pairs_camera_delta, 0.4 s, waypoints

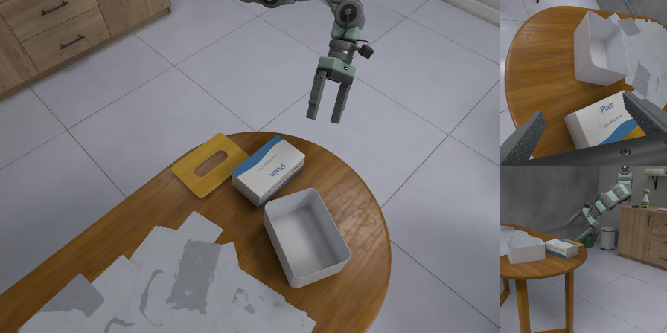R 196 -132 928, -21 95 21, -68 1 -74, 110. Camera 896, 0 -54 -84

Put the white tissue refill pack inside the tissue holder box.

position x=-45 y=+34 z=+10 rotation rx=-7.8 ry=+25.6 rz=+14.1
